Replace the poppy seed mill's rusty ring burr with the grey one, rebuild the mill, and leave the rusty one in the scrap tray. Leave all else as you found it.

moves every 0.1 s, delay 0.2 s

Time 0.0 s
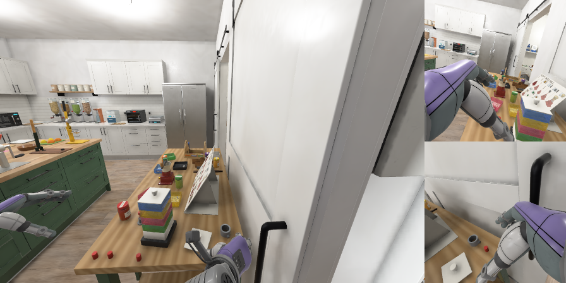C517 R506606323471571564591500541096t515488623i521606624m504606625r487607622e540624249 L392580329562558552537537415096t515512623i521394624m504394625r487393622e390593218 E480517

hold
B500501500
B501503500
B502506499
B504509498
B505512498
B506514498
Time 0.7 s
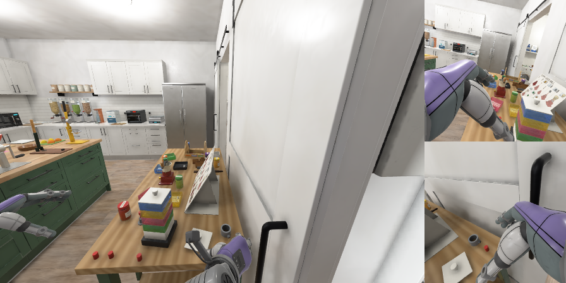C517 R506606323471571564591500541096t515488623i521606624m504606625r487607622e539624249 L392580329562558553537537415096t515512623i521394624m504394625r487393622e389593218 E480517

B507517497
B508520496
B509522496
B510524496
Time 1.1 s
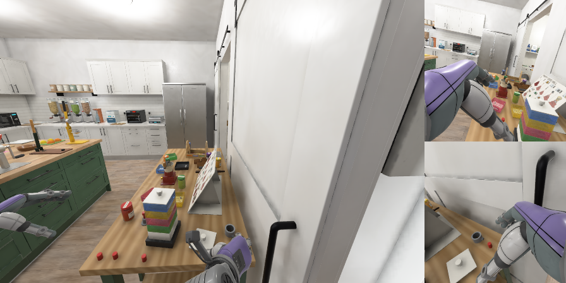C517 R506606323471571564591500541096t515488623i521606624m504606625r487607622e540624249 L392580329562558552537537415096t515512623i521394624m504394625r487393622e390593218 E480517

B511527496
B512529495
B513531495
B514532495
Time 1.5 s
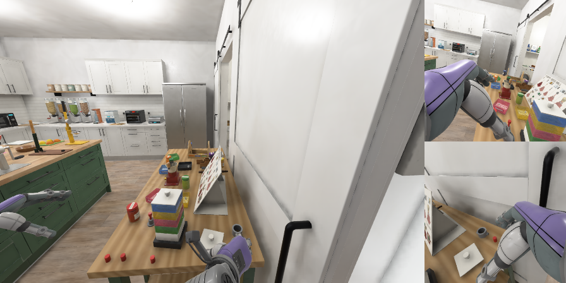C517 R506606323471571564591500541096t515488623i521606624m504606625r487607622e540624249 L392580329562558552537537415096t515512623i521394624m504394625r487393622e390593218 E480517

B514535494
B514536494
B515537494
B516537494
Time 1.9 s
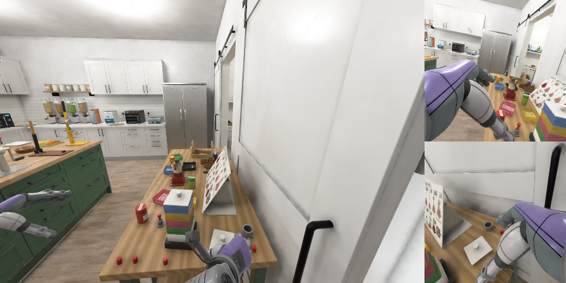C517 R506606323471571564591500541096t515488623i521606624m504606625r487607622e540624249 L392580329562558552537537415096t515512623i521394624m504394625r487393622e390593218 E480517

B516539493
B516539493
B517541493
B517540494
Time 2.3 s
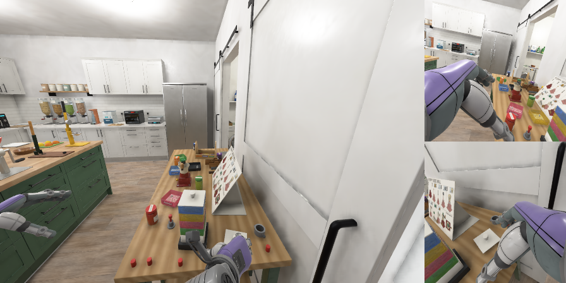C517 R506606323471571564591500541096t515488623i521606624m504606625r487607622e537624249 L392580329562558552537537415096t515512623i521394624m504394625r487393622e387593218 E480517

B517540494
B516540493
B516540493
B516539493
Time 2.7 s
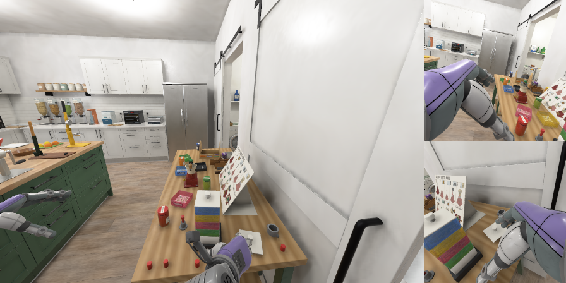C517 R506606323472571564591500541096t515488623i521606624m504606625r487607622e540624249 L392580329562558552537537415096t515512623i521394624m504394625r487393622e390593218 E480517

B516538494
B516538494
B515537494
B514534494
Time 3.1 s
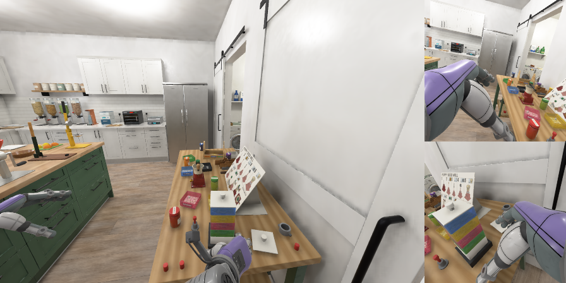C517 R506606323472571564591500540096t515488623i521606624m504606625r487607622e540624249 L392580329562558552537537415096t515512623i521394624m504394625r487393622e390593218 E480517

B514533495
B513531495
B512529495
B511527495
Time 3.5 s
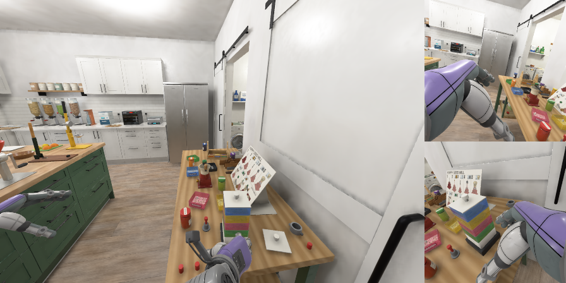C517 R506606323472571564591500540096t515488623i521606624m504606625r487607622e538624249 L392580329562558552537537415096t515512623i521394624m504394625r487393622e388593218 E480517

B510525496
B509523496
B508520497
B507517497
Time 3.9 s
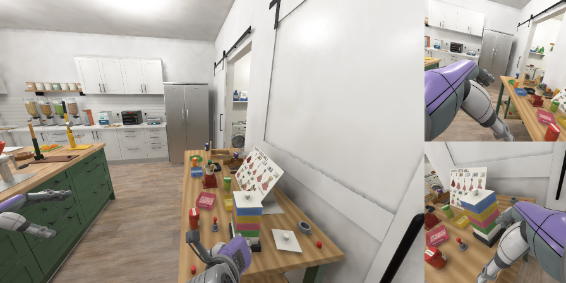C517 R506606323472571564591500540096t515488623i521606624m504606625r487607622e539624249 L392580329562558552537537415096t515512623i521394624m504394625r487393622e389593218 E480517

B506515498
B505512498
B504509498
B503506499
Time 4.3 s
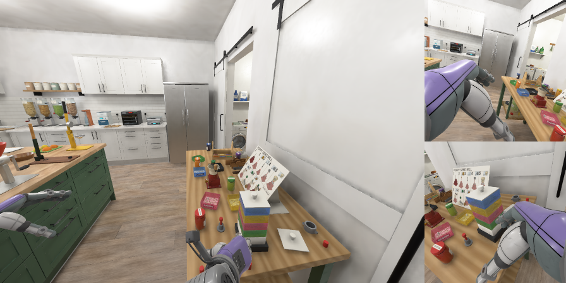C517 R506606323472571564591500540096t515488623i521606624m504606625r487607622e540624249 L392580329562558552537537415096t515512623i521394624m504394625r487393622e390593218 E480517

B501504500
hold
hold
hold
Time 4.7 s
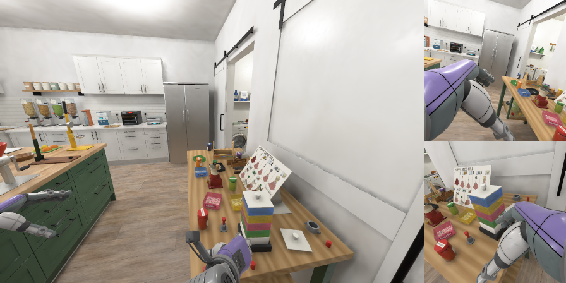C517 R506606323472571564591500540096t515488623i521606624m504606625r487607622e540624249 L392580329562558552537537415096t515512623i521394624m504394625r487393622e390593218 E480517

hold
hold
hold
R500501500 L500501500
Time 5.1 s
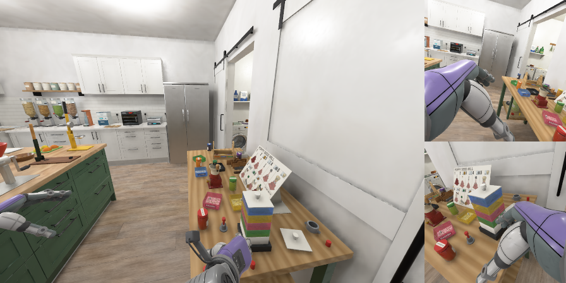C517 R506606323471571564591500540096t515488623i521606624m504606625r487607622e540624249 L392580329562558552537537415096t515512623i521394624m504394625r487393622e390593218 E480517

R500508500499500500500e500505499 L500510501499500500500e500507501
R500519500498500499500e501513498 L500522501498500499500e498516501
R500527499498500499500e501520497 L500531501498500499500e497524499
R500525499e501522497 L499526500e496526499
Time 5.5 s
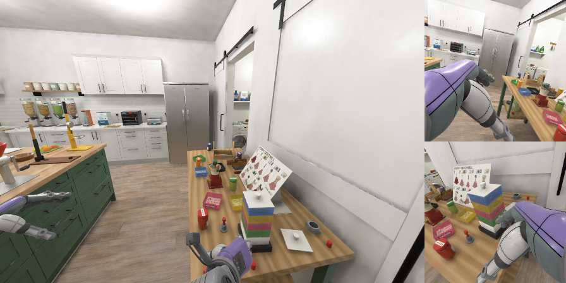C517 R507608321472572563591500540096t515488623i521606624m504606625r487607622e541624247 L392582327562559552538536414096t515512623i521394624m504394625r487393622e390593217 E480517

R499528500500500500500e500523496 L500522499e496525499
R499531500498500499500e499523497 L500515499e494522499
R500533498496500498500e499523497 L500511499502500500500e493520499
R501527498496500499500e497523501 Le492518501
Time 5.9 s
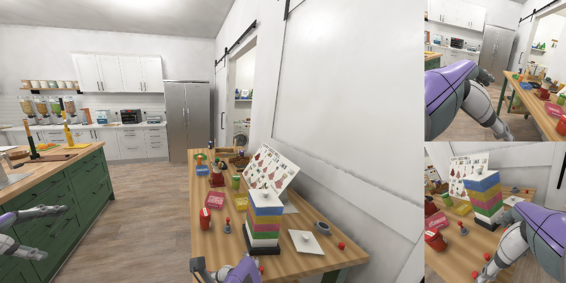C517 R510612311473574561591500540096t515488623i521606624m504606625r487607622e545624235 L396584317562559551538535414096t515512623i521394624m504394625r487393622e392595206 E480517

L501498499502500501500
R500501500500500500500
hold
L500504501
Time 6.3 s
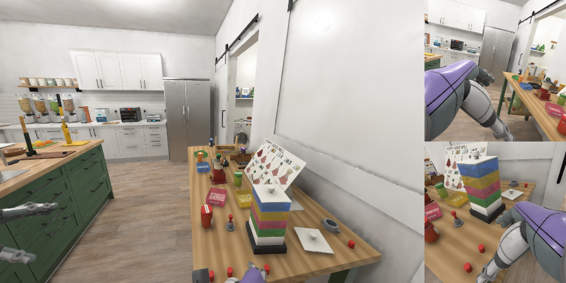C517 R512612307473576559591501540096t515488623i521606624m504606625r487607622e545624231 L397578313562558553538537415096t515512623i521394624m504394625r487393622e391594202 E480517

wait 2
Rr500498500
Ri501500500m501500500r500475500
Ri502500500m502500500r501445484
Ri502500500r502441459
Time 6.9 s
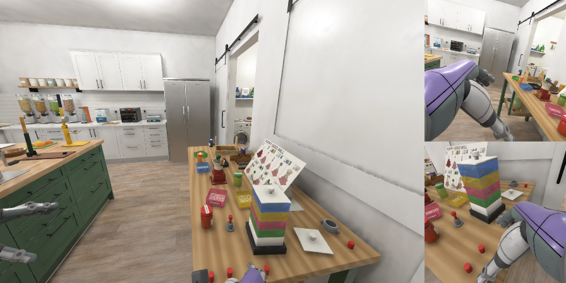C517 R512613307474577558592501540096t515488623i521606624m504606625r487606622e545624231 L397579314562558553537537415096t515512623i521394624m504394625r487393622e391593203 E480517

Rr503462446
Rr501489464
Rr501499484
Rr500500495
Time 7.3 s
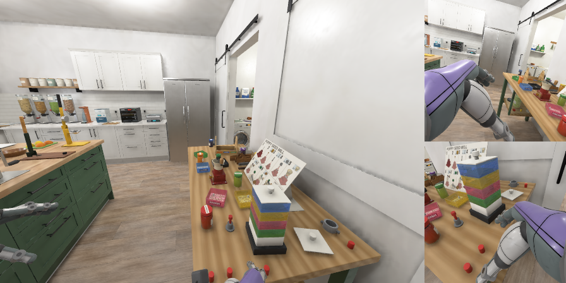C517 R512613307474577558592501540096t515488623i523605624m506606625r489541583e545624231 L397579314562558553537537415096t515512623i521394624m504394625r487393622e391594203 E480517

hold
Rr500500499 Li499500500m500508500r500502501
Li497500500m500530494r500525500
Li495500500m501553474r501555484
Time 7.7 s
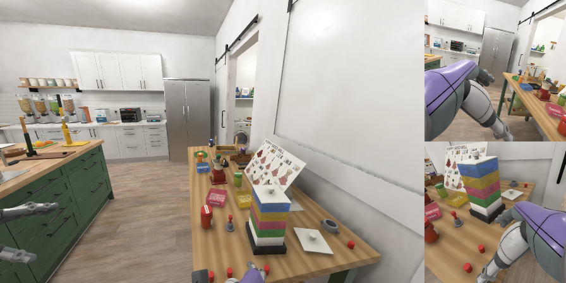C517 R512613307474577558592501540096t515488623i523606624m506606625r490540566e545624231 L397579314562558553537537415096t515512623i521394624m504394625r487393622e391594203 E480517

Li495500500m502551453r502559458
Lm502530457r502538446
Lr501511464
Lr501501484
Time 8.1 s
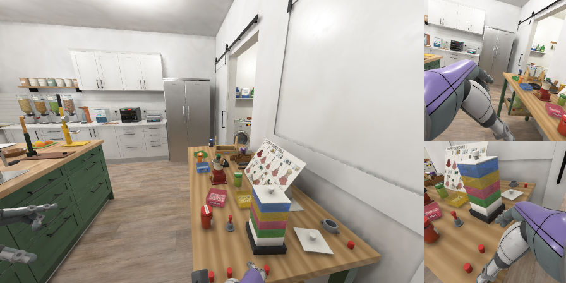C517 R512613307474577558592501540096t515488623i523606624m506606625r490540566e545624231 L397579314562558553537537415073t515512623i516395624m505453589r489455593e391594203 E480517

Lm500500498r501500495
hold
hold
hold
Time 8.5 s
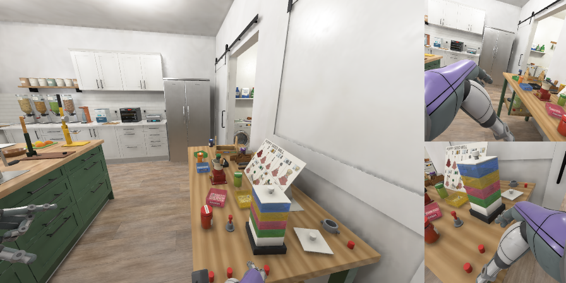C517 R512613307474577558592501540096t515488623i523606624m506606625r490540566e545624231 L397579314562558553537537415071t515512623i515395624m506457575r490459567e391594203 E480517

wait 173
R500500501i501498501 L500499499i500502501
R503502504500502498500t500506501i500491501m500494500 L499498497499498500500t500494502i500512502
R508505509499503497500t500511501i500487501m500488500 L499495494498496500500t500489501i500517501
R517508517498506494500t500508501i500493500m500488500 L498491490495493500500t500489501
R527511523498508492500t500506500i500497500m500495500 L498488486493489500500t500489500i500503500
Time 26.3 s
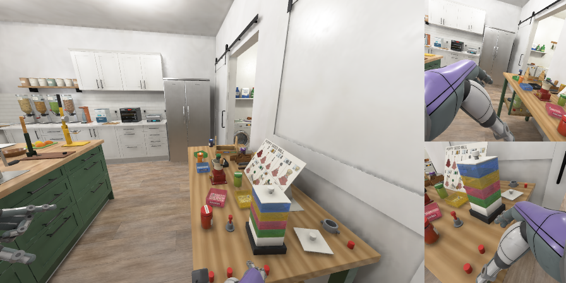C517 R512613308475577559592500539096t515489623i524602625m506605625r490540566e545624232 L397578313561558553538536415069t515511623i515398625m506456574r490460566e391593202 E480517

R537511523498508493500t500502500e517500512 L498486484492486500500t500498500i500502500
R545508519499506495500t500514501i500493500m500495500r500500499e527499507 L499486484491485499500t500488501i501516500m500500499r500500499
R550504514499504497500t500502500i500499500m500498500r500499500e531497500 L499487485491485499500t500498500i500502500m500500501r499500500
R552503509499503498500t500512500i500496500m500494499r500500499e533495495 L499488486491485500500t500498500m500500501
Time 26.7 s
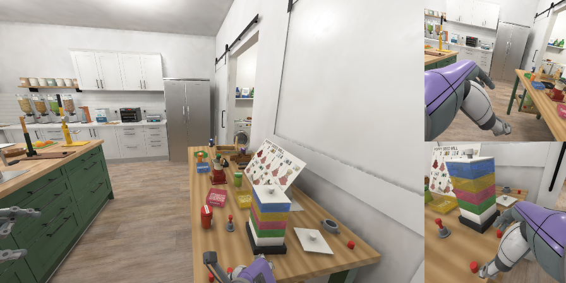C517 R526618317489581558595491529080t515499624i523593626m506595625r490540566e552624237 L396573307552564557553528420049t515498625i515412625m506456574r490460566e387586194 E480517

R551501507499503498500t500496500i500502500m501501500r500500501e530494491 L499489488491485500500t500501499r500500501
R552501507499504498500t500496500i500502500e518496486 L498489489490484500500
R552500509499504498500e514496489 L499489489490484500500m500500499
R551500510499504498500m500501500e520495495 L499490490491485499500
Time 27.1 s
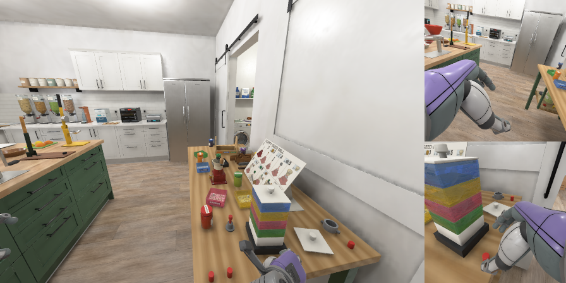C517 R546619320494582557596489526067t515508625i523590626m506590625r490540566e562622234 L395569302540571558568519430045t515495625i515413625m506456575r490460566e384581193 E480517

R551499513e524492501 L499490490491485499500
R551499516498501499500e526491504 L499491490490484500500
R551498518496499500500e527489508 L499490489490484500500
R549497520496497501500e527488511 L498490490491485500500
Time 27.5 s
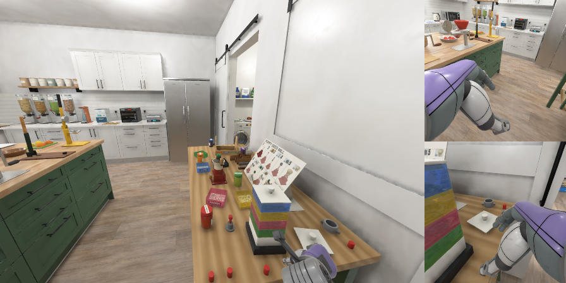C517 R571619326498583556597488521076t515502625i523592626m507593625r490540567e573619232 L393564297526579555585509448044t515494624i515413625m506456574r490460566e379568199 E480517

R549497523496496501500e527487515 L499490489491485500500e496486527
R547497525495496501500e525487518 L499489488490485500500e496483526
R541498525496496501500e521486520 L498488488491486500500e497480522
R537499525496496500500 L499488490492488500500e496469512
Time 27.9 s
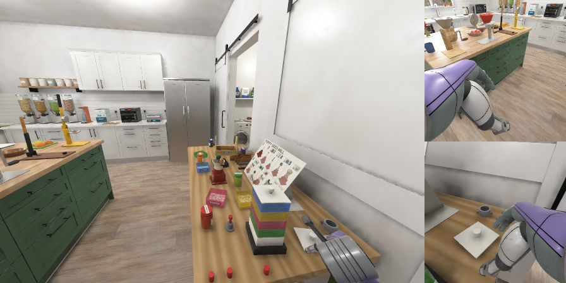C517 R589618333495586551596490526076t515502625i523592626m507593625r490540567e582615236 L392561292515585550594504466044t515494624i515413625m506456574r490460566e377564206 E480517

R532501523496496500500 L499489490493489500500e495459499
R529502522497497501500 L497489488494490500500e497456491
R526504522497498501500 L497490489495491500500e499460489
R526507524497497500500 L498492491495493499500e501467493
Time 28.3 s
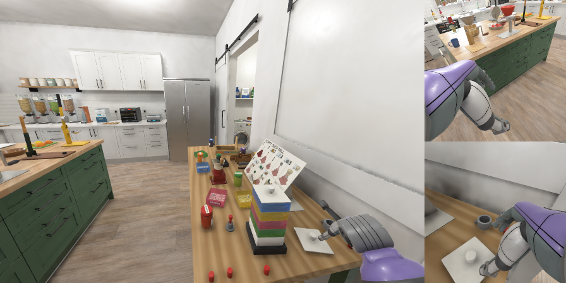C517 R606618343491589544594493532076t515502625i523592626m507593625r490540567e591608244 L391556287506591541599501484044t515494624i515413625m506456574r490460566e376551211 E480517

R527509528497496500500 L498493493496494499500e501476495
R527511531496496501500 L499495495498496500500e501486497
R526512532496497501500 Le501492498
R520512526497497500500 L500500500
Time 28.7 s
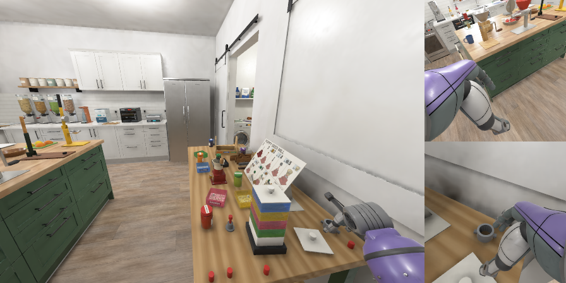C517 R617621353488591540593496537076t515502625i523592626m507593625r490540567e595603253 L390553283502594535600499495044t515494624i515413625m506456574r490460566e376537208 E480517

R513509518498498500500
R507505510
R502502504
hold
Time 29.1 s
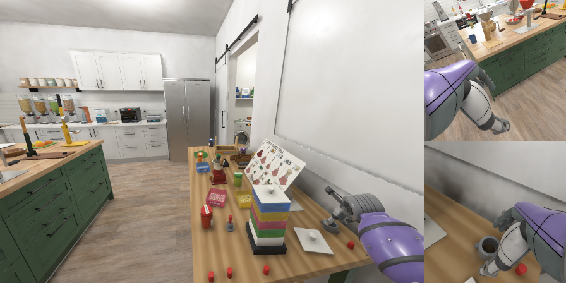C517 R626625364485593534591500541076t515502625i523592626m507593625r490540567e597596264 L390552282501594535600500497044t515494624i515413625m506456574r490460566e376535207 E480517

hold
R500505501t500501500i500499500m500497500
R501510502t500503500i500497500m500495500
R502516502m500495500
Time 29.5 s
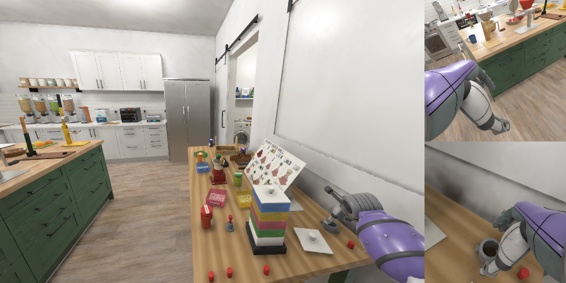C517 R627626365485593534591500541076t515502625i523592626m507593625r490540567e597596266 L390552282501594535600500497044t515494624i515413625m506456574r490460566e376535207 E480517

R502519502t500503500i500497500m500495500
R501517502t500503500i500496500m500495500
R500512501m500495500
R500506500t500503500i500496500m500495500
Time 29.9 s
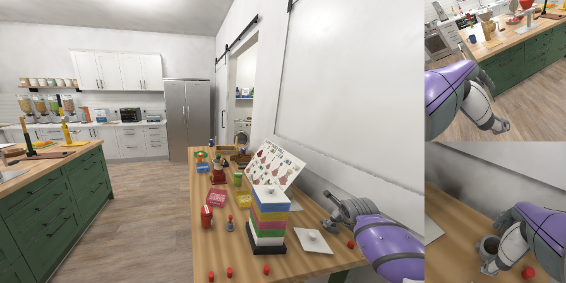C517 R628633366485593534591500541068t515505625i523589626m506586625r490540567e595597266 L390552282501594535600500497044t515494624i515413625m506456574r490460566e376535207 E480517

Rt500503500i500496500m500495500
Rt500503500i500496500m500495500
Rt500503500i500496500m500495500
Rt500503500i500496500m500495500
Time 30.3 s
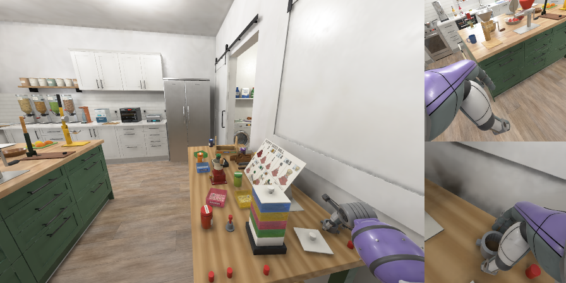C517 R628635367485593534591500541060t515508625i523585626m506581625r490540567e595598266 L390552282501594535600500497044t515494624i515413625m506456574r490460566e376535207 E480517

Rt500504500i500496500m500498500
Ri500495500m500501500
Rt500504500i500495500
Rt500504500i500494500m500501500
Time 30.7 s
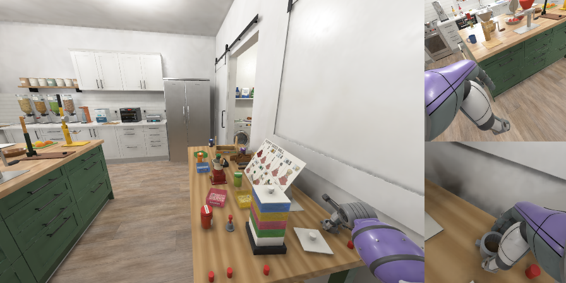C517 R628635366485593534591500541052t515511625i523580626m506576625r490540567e595598266 L390552282501594535600500497044t515494624i515413625m506456574r490460566e376535207 E480517

Rt500504500i500494500
Rt500505500i500499500
Rt500508499i500495499m500496499r500500499
R500501500t501517497i499491498m500492498r500500497
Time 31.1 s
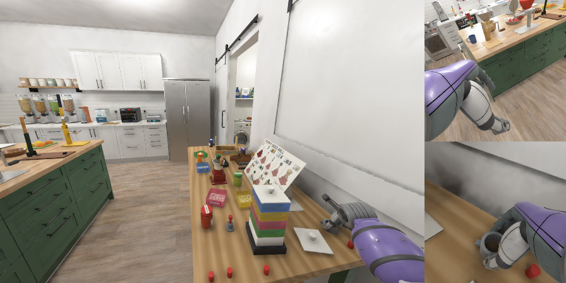C517 R628635366485593534591500541046t515515625i524574626m506577626r490540567e595598266 L390552282501594535600500497044t515494624i515413625m506456574r490460566e376535207 E480517

Rt502523495i499487497m499489497
Rr500500497
R500500500t502524495i498485497m500489498r500500497
Ri498485497r500500497
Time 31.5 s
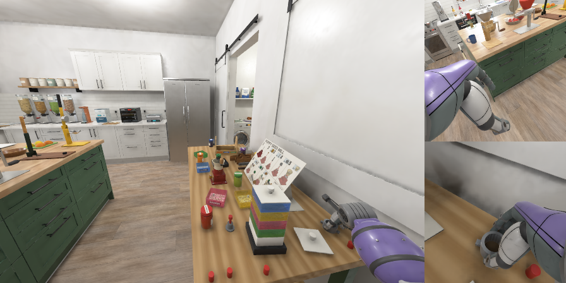C517 R628635366485593534591500541042t515518624i524574626m506575625r490540564e595598266 L390552282501594535600500497044t515494624i515413625m506456574r490460566e376535207 E480517

Rr500500497
Rt502520496i499487498m500491498r500500497
R500499500t502517497i499489498m500493498
R500494500r500501497
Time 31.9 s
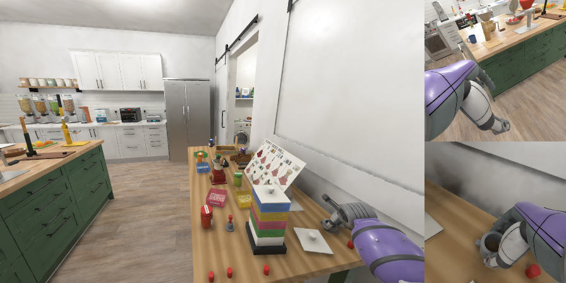C517 R628635366485593534591500541042t515517625i524573626m506574625r490540560e595598266 L390552282501594535600500497044t515494624i515413625m506456574r490460566e376535207 E480517

R500486500
R499475500t502519496
R496467498500499500500t502517497r500501499
R487460495500498500500t502520496i498488497m500492498
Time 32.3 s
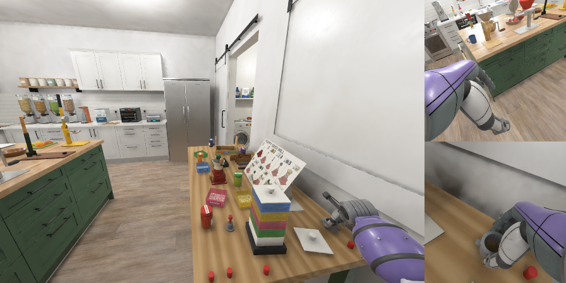C517 R628631366485593534591500541042t515517625i524573626m506574625r490541557e595597266 L390552282501594535600500497044t515494624i515413625m506456574r490460566e376535207 E480517

R479456491500497500500t502522495i498487497m500491497r500502499
R473455488500497500500t502525494i498486496m500490497
R470454487500497500500i498486497
R468456487499496501500e507491502
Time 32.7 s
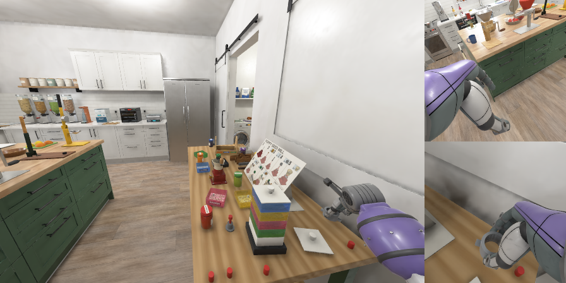C517 R621614364484593534590499544042t515517625i524573626m506574625r490543556e598595265 L390552282501594535600500497044t515494624i515413625m506456574r490460566e376535207 E480517

R466456487499496501500
R466458487500496500500
R464458487500495500500
R463462487499494501500
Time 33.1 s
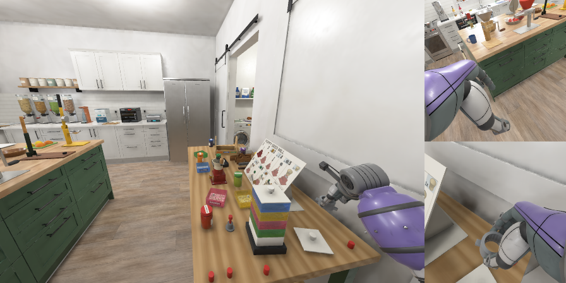C517 R607595358482593533588500548042t515517624i524573626m506574625r490543556e600592266 L390552282501594535600500497044t515494624i515413625m506456574r490460566e376535207 E480517

R460461487500494501500e503483516
R458464487500494501500e511473513
R456466487500494500500e518461510
R454472487500494500500e519454508
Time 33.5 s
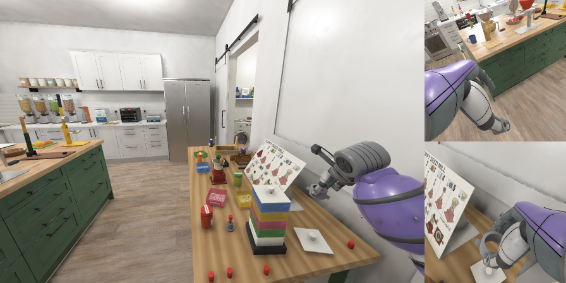C517 R588577352479593532583499556042t515517624i524573626m506574625r490543556e603583272 L390552282501594535600500497044t515494624i515413625m506456574r490460566e376535207 E480517

R451476488500494501500e515449510
R449483488499495501500e509453513
R449489488499495501500e496469520
R449495489499495502500t503524494e483488527
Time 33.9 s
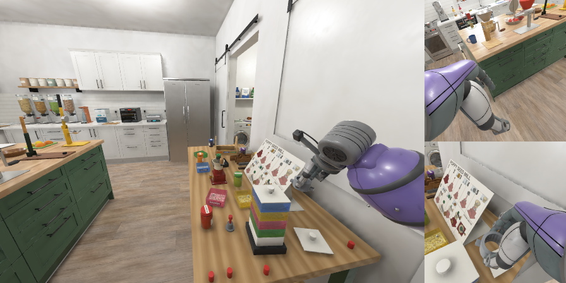C517 R568567347478593530578499562042t515517624i524573626m506574625r490543556e609563277 L390552282501594535600500497044t515494624i515413625m506456574r490460566e376535207 E480517

R447497491500495502500e481487528
R447500491500496501500e482477527
R448501490500496501500e480472526
R448501490500496501500e476471526
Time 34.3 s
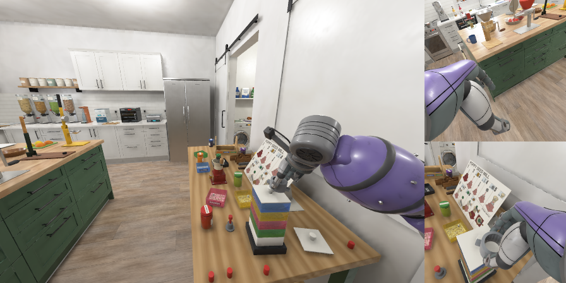C517 R545566342475593528574500567042t515517624i524573626m506574625r490543556e601556289 L390552282501594535600500497044t515494624i515413625m506456574r490460566e376535207 E480517

R446499490500496501500e470468527
R448496489500497500500e466467526
R454493489499497500500e466468521
R464491491e472473515
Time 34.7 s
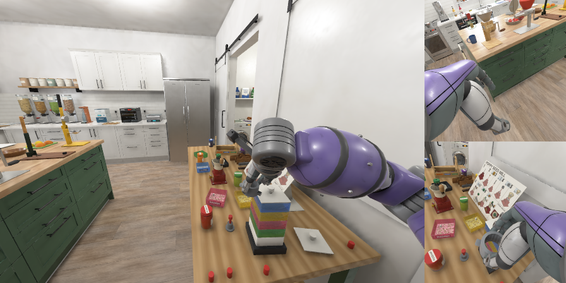C517 R526567339474593527571500570042t515517624i524573626m506574625r490543556e593547298 L390552282501594535600500497044t515494624i515413625m506456574r490460566e376535207 E480517

R477492494500498501500e481481508
R489494497e492490503
Re497495500
R500499500
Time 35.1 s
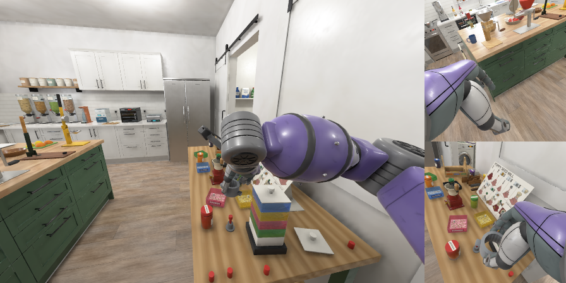C517 R512563336473593526569500572042t515517624i524573626m506574625r490543556e581535305 L390552282501594535600500497044t515494624i515413625m506456574r490460566e376535207 E480517

hold
hold
hold
hold
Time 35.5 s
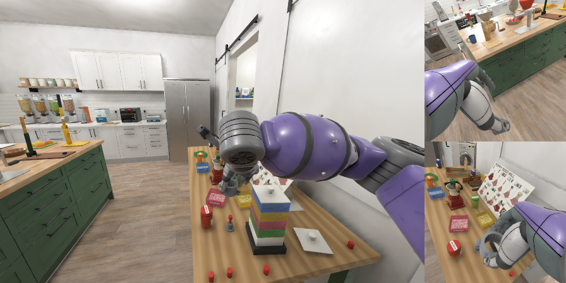C517 R512563336472593526569500572042t515517624i524573626m506574625r490543556e581535305 L390552282501594535600500497044t515494624i515413625m506456574r490460566e376535207 E480517

B501501499
B502503497
B503504495
B504506494
B505508492
B506510490
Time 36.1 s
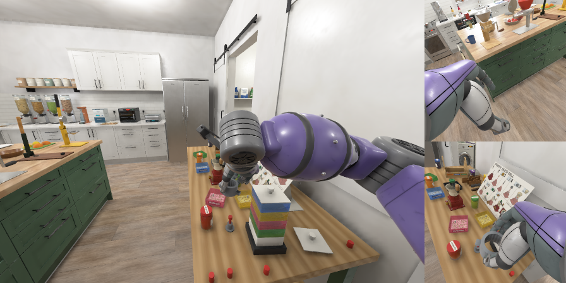C517 R512564336472593526569500572042t515517624i524573626m506574625r490543556e581535305 L390552282501594535600500497044t515494624i515413625m506456574r490460566e376535207 E480517

B507511488
B508513486
B509515484
B510516483
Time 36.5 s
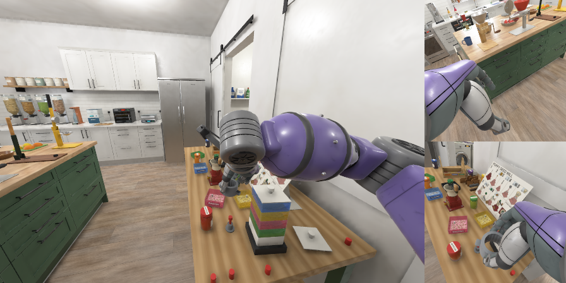C517 R512563336472593526569500572042t515517624i524573626m506574625r490543556e581535305 L390552282501594535600500497044t515494624i515413625m506456574r490460566e377536206 E480517

B512518482
B513519480
B513520478
B514522476
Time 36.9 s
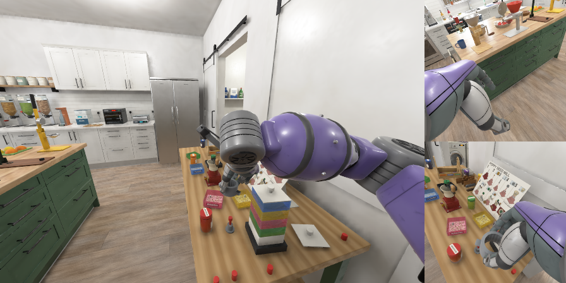C517 R512563336472593526569500572042t515517624i524573626m506574625r490543556e581535305 L390552282501594535600500497044t515494624i515413625m506456574r490460566e376535207 E480517

B515524475
Rt503524495i498485496 B516525474
B517526473
B518527471
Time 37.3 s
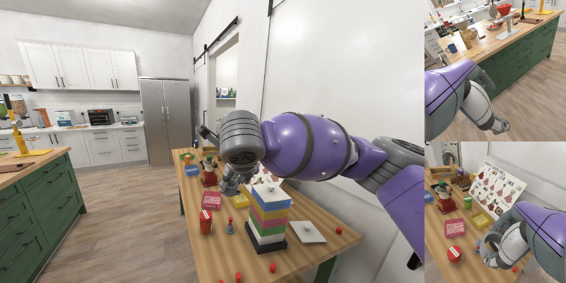C517 R512563336472592526569500572042t516517624i524573626m506574625r490543556e580535305 L390552283501594535600500497044t515494624i515413625m506456574r490460566e376535207 E480517

L500500500 B519528470
B520530468
B521531467
B521532466
